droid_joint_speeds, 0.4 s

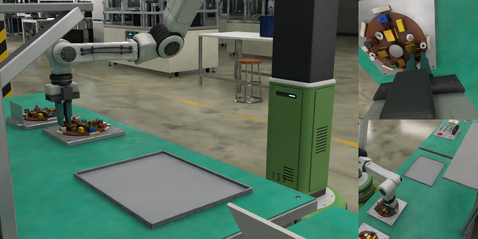R joints -89 -33 97 87 32 -91 -97, 679 -335 45, 0 0 -100, 100 -2 0, 14. Torso joints 602. Base. Camera 1264 1003 411, -60 -76 -25, -78 62 -1

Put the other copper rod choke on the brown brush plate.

[0.00, 0.00, 0.00, 0.00, 0.00, 0.00, 0.00, 0.69, 0.000, 0.000, 0.000, 0.000]
